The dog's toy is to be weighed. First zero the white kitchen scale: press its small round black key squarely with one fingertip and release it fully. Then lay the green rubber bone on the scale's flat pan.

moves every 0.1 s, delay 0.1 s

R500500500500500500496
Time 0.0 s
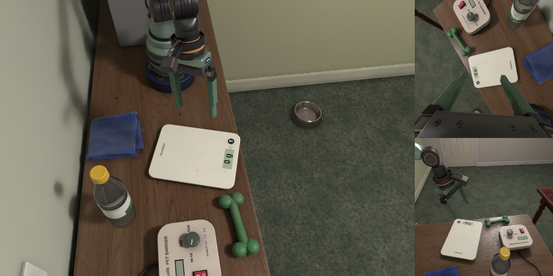C555 R491643369507597476413518546080

R505506501501499500500
R514516503503498500488
R523526506505497501500
R529533509507496501493
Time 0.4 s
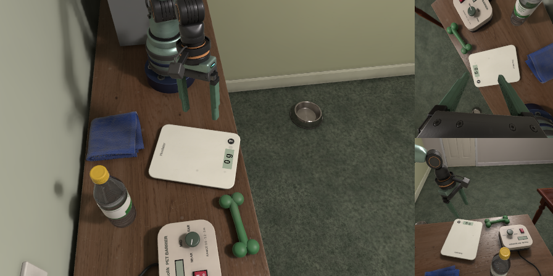C555 R495648370507597479412516545068

R532537510507496502500
R533539512507495502494
R532540513506495502500
R531540513506496502495
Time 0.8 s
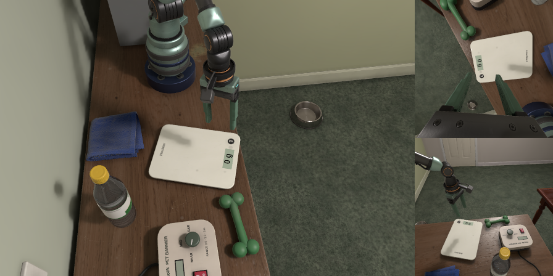C555 R508664374505599490409509541055

R528541513505496503500
R525540513505496503500
R520537511504497502500
R514532508502498501500
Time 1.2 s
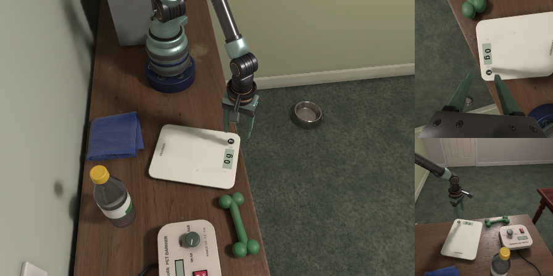C555 R521683380501600499406501535050

R509525505501499501500
R504518503501499500497
R501510501500500500500
R500504500
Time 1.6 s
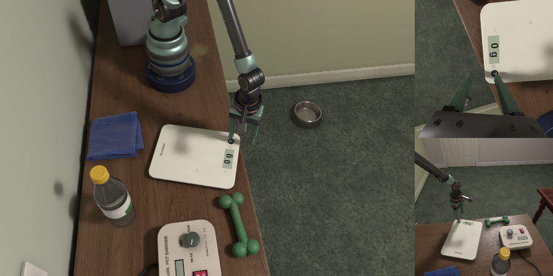C555 R523691382500600500406500534047

hold
hold
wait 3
R501503500
R501505499
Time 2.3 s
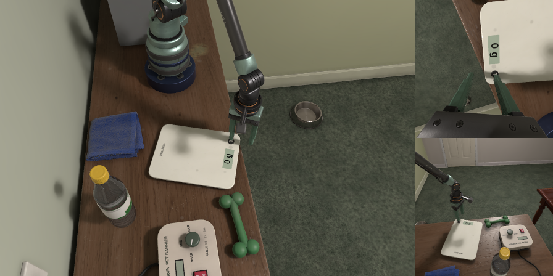C555 R523692382500600500406500535047

R500506499
R500505499
R500506500
R500506500
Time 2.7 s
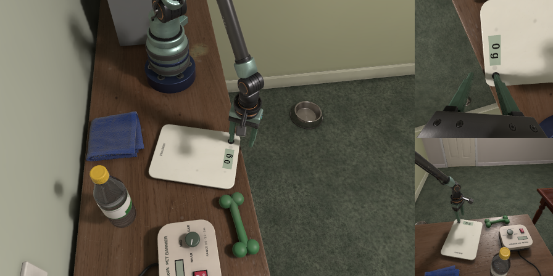C555 R523694381500600500406500535047

R500506500
R500505500
R500506500
R500507500
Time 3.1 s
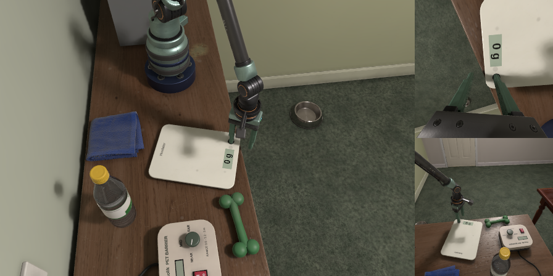C555 R523696381500600500406500535047

R500500500
hold
hold
hold
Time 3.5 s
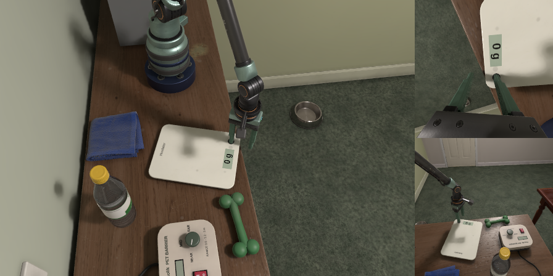C555 R523696381500600500406500535047

hold
hold
R500487497498496499500
R501473491496493497500
R502469477493489496500
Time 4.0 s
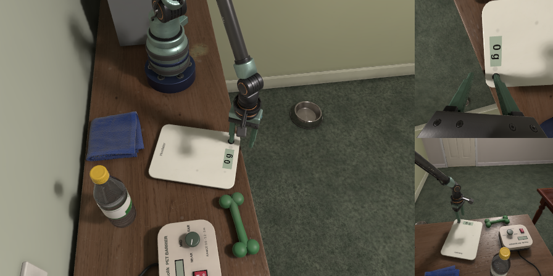C555 R523692380501600499405501531047

R502474463491487495500
R500483451489487495500
R497491444488488496500
R494496442488488498500
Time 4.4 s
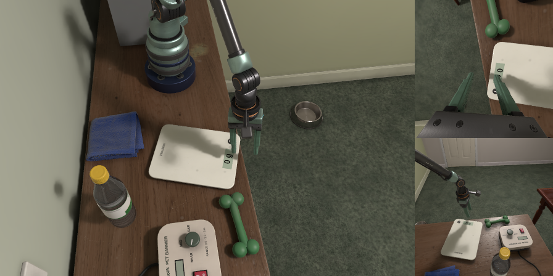C555 R523683360510598483401511510047

R491497443489488499500
R488498444489489501500
R487501446490490502500
R489506454491490502500
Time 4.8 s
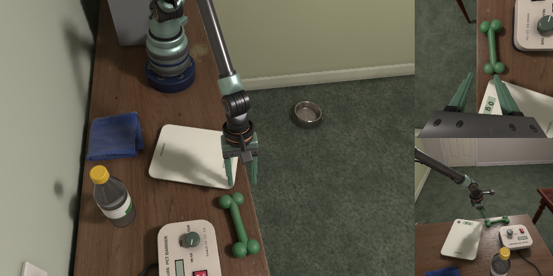C555 R519682339512595472401511494047

R492511465492491502500
R495513476494493501500
R498513486496496501500
R500508494498498500500
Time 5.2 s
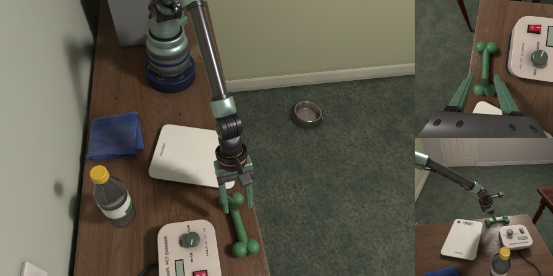C555 R516686326513592464402507481047

hold
hold
hold
R500509497500500500500
R501519494
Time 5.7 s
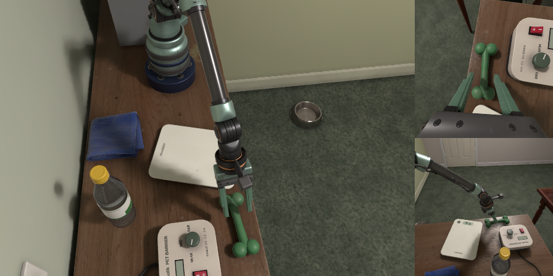C555 R517689325514592463402506480047

R502522493
R502519493
R502514495
R501509496
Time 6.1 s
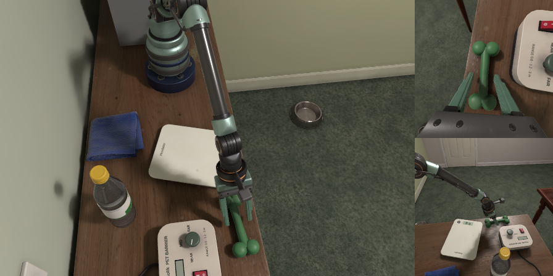C555 R517697322513592463402506480047

R501505498
hold
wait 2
R500500500500500500467
hold
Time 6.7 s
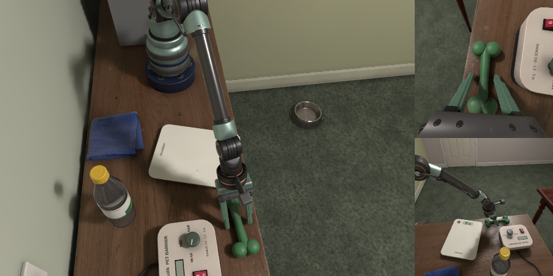C555 R517699321514592463402506480047

hold
hold
hold
hold
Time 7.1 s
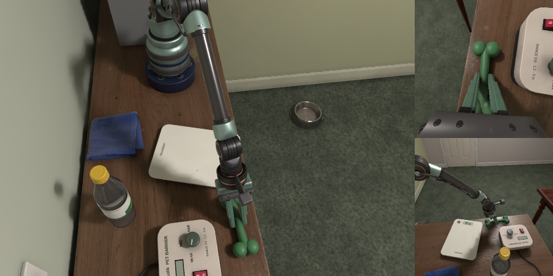C555 R517699321514592463402506480019

R500493501
R499481501
R495468505
R489460512499501500500
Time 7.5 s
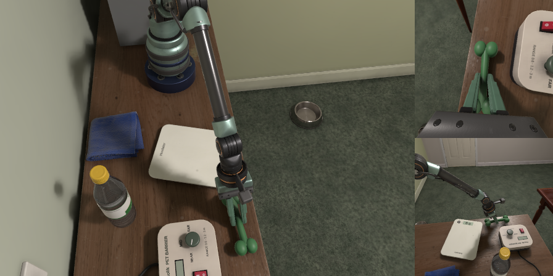C555 R517695321514592463402506480017

R483462521498502499500
R477473530497503499500
R472484536496503499500
R470492539497503499500
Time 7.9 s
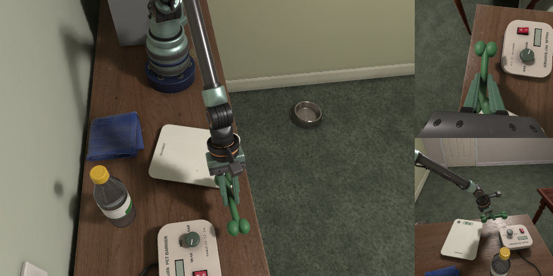C555 R511680330514591460402507482016

R470497541498503499500
R471500543500504500500
R472502544502504500500
R473503544503503501500
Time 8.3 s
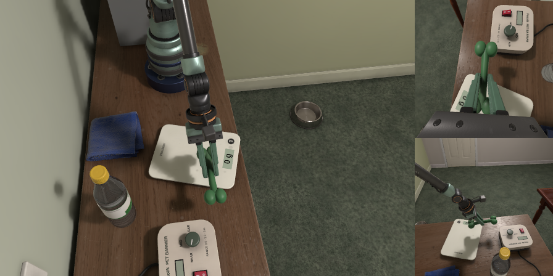C555 R497678350512589456401508488016

R474507545504503501500
R477513542504503501500
R482520534504503501500
R488525523503502501500
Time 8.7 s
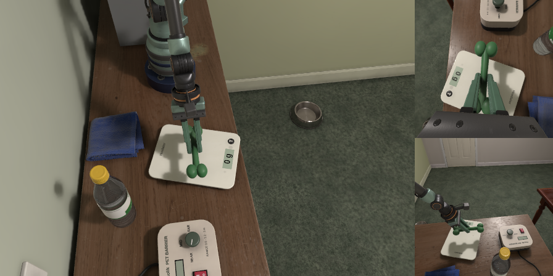C555 R488682369509591460401507492016

R493525513
R496520506
R499512502
hold
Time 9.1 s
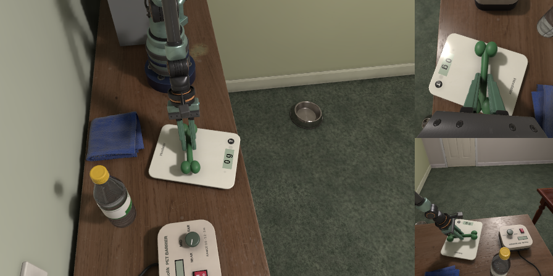C555 R485691374508592461400506494016

R500500499
hold
hold
hold
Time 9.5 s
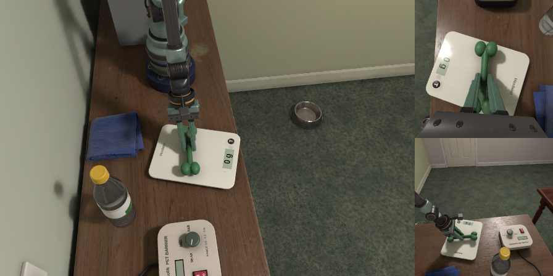C555 R485692374508592461400506494016

R500500500
R500502500
R500505500
R500506500
R500505500
R500500500
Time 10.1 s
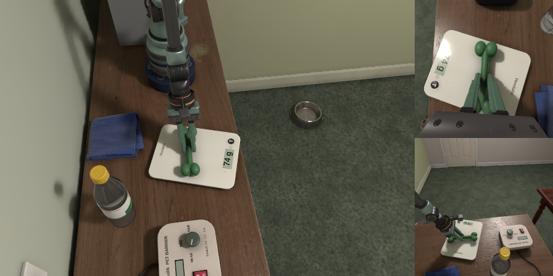C555 R485693374508592461400506494016

hold
hold
hold
hold
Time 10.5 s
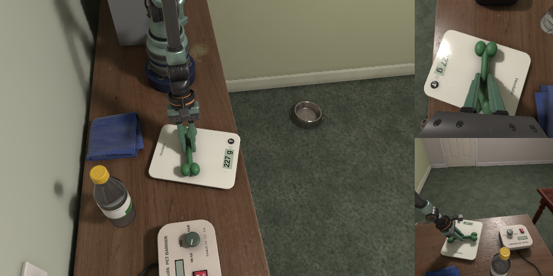C555 R485693374508592461400506494016

hold
R501500500500500500530
hold
hold
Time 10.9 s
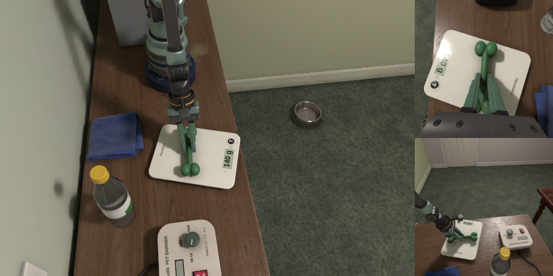C555 R485693374508592461400506494025

R500500500
R499497501501500500500
R498488505503500501500
R498477508505500501500
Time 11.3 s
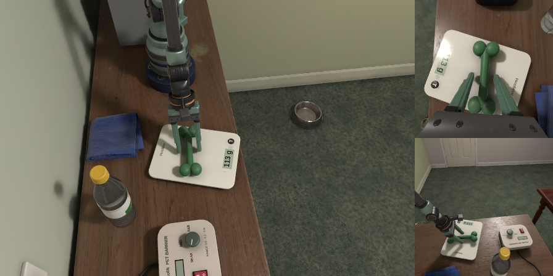C555 R485692374508592462400506494046

R498466508505500501500
R499460506
R500465501499500500500
R501474497497500499500
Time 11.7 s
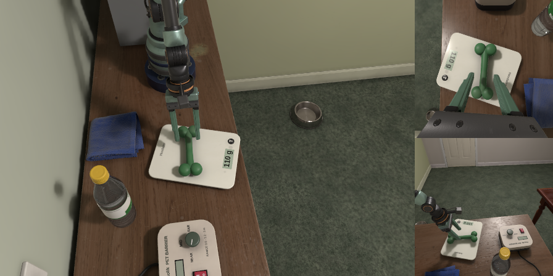C555 R485678377507594467400505494046

R501483495
R501489495499500500500
R500494497499500500500
hold
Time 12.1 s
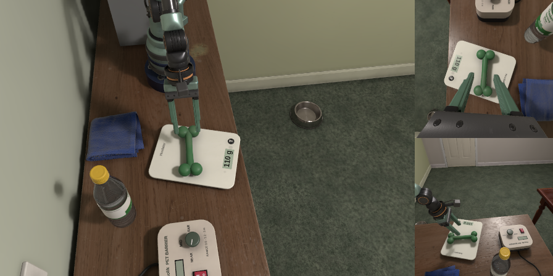C555 R485671375508593464400506494046

hold
hold
hold
hold
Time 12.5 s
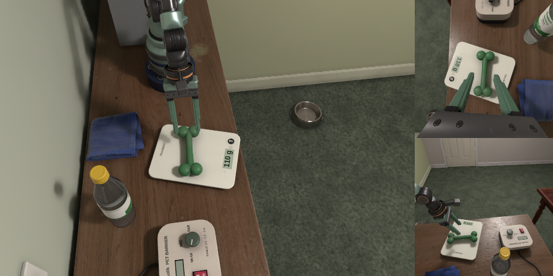C555 R485671375508593464400506494046

hold
hold
hold
hold
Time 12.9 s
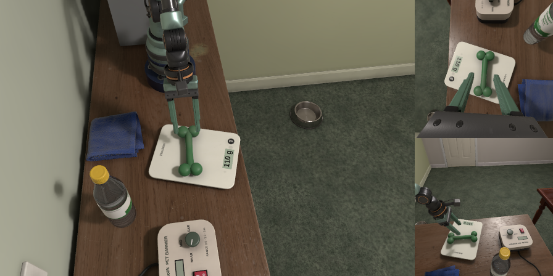C555 R485671375508593464400506494046

done
